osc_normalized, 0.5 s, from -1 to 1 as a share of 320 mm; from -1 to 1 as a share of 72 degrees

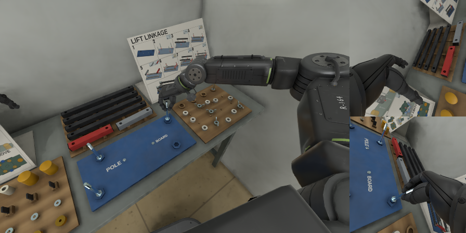R 529 -144 95, -1 3 -100, 52 85 2, 1, tips 13 33 105, 20 47 105, 5 47 106, -8 36 49, -18 35 44. L 528 321 223, -1 0 -100, -94 33 0, 81, tips 13 11 103, 20 -89 104, 5 -89 105, -8 -34 55, -18 -33 50. Base. Head -20 50. Camera 126 -26 541, 60 -22 -77, -34 -94 0

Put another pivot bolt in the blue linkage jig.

[0.000, -0.002, -0.021, -0.018, -0.038, 0.154, 1.00, 0.000, 0.000, 0.000, 0.000, 0.000, 0.000, 0.000, 0.000, 0.000, 0.000, 0.000, 0.000, 0.000, 0.000, 0.000, 0.000, 0.000, 0.000, 0.000, 0.000, 0.000, -1.00, 0.000, 0.000, 0.000, 0.000, 0.000, 0.000, 0.000, 0.000, 0.000, 0.000, 0.000, 0.000, 0.000, 0.000, 0.000, 0.000, 0.000, 0.000, 0.000, 0.000]
